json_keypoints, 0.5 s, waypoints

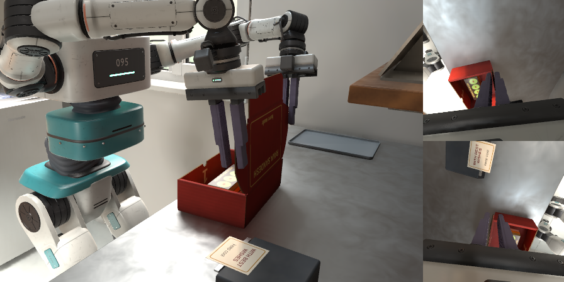R 609 -219 167, 13 11 -99, -99 -5 -14, 20. L 593 129 166, 15 -37 -92, 99 4 14, 8. Base. Camera 880 -791 404, -46 83 -30, 87 49 3
{"right": {"points": [593.1, -231.3, 285.1, 628.9, -217.6, 169.6, 589.2, -219.5, 164.1]}, "left": {"points": [575.6, 172.9, 276.5, 606.6, 129.5, 168.1, 579.4, 128.3, 164.3]}, "base": [0.0, 0.0, 0.000]}

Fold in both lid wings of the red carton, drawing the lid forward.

{"right": {"points": [588.1, -231.8, 284.3, 617.8, -218.3, 168.0, 589.9, -219.7, 164.1]}, "left": {"points": [570.9, 173.0, 275.4, 601.4, 129.6, 166.9, 573.9, 128.2, 163.2]}, "base": [0.0, -0.1, 0.000]}
